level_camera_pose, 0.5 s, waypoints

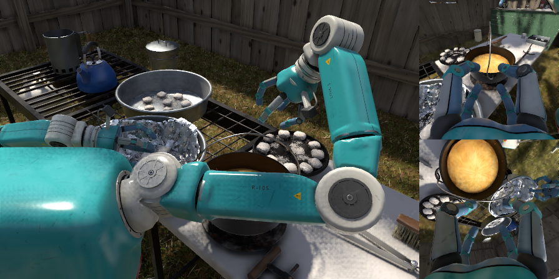R 141 377 658, -40 87 28, -67 -49 56, 60, tips 0 -36 123, 39 0 123, 0 37 123, -40 0 123. L -152 499 690, 98 22 -1, 14 -69 -71, 45, tips 0 29 123, 30 0 124, 0 -29 123, -29 0 123. Camera 754, 0 56 83, 100 0 0
R535594414460587528433451556060t500500500i500500500m500500500r500500500 L462625423598522499514431429045t500500500i500500500m500500500r500500500

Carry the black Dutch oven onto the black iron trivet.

R536594414460587528433452556059m500499500 L461624423598522499514431429046m500499500
